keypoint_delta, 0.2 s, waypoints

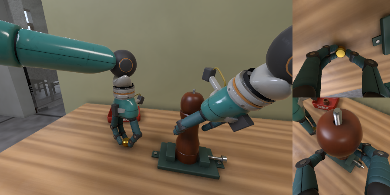R 115 179 295, -27 75 60, 91 0 41, 66, tips 0 -42 146, 12 41 146, -12 41 146. L -62 268 358, -1 100 -1, 77 0 -63, 17, tips 0 18 145, 12 -16 146, -12 -16 146. Base. Head 20 19. Camera 292, 0 33 94, 100 0 0

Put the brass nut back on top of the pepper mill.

R510496482495500498504500501t500500500i500500500m500500500 L501477500490499509512499491t500486495i500512496m500511496 B500500500
